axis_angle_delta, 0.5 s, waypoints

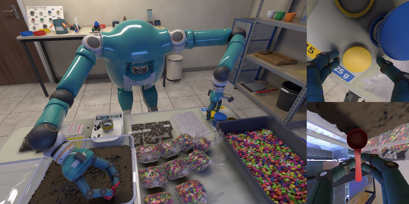R 757 -193 121, 49 68 -54, -81 59 1, 8, tips 0 -13 144, 12 13 147, -12 13 146. L 419 346 25, 1 0 -100, 59 -81 1, 78, tips 0 48 145, 12 -47 147, -12 -47 146. Base. Camera 1019 -131 576, -80 19 -56, 24 97 -1

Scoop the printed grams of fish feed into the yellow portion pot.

right position: -1.1 -1.3 -2.9; rotation: 0.46 -0.89 0.02 0.1; gripper: 0.0; thumb: 0.0 2.2 -1.2; index: 0.0 -1.8 -0.8; middle: 0.0 -2.1 -1.0
left position: 0.0 0.0 0.0; rotation: -0.62 -0.74 -0.26 0.1; gripper: 7.8; thumb: 0.0 0.0 0.0; index: 0.0 0.0 0.0; middle: 0.0 0.0 0.0
base: 0.0 0.0 0.0
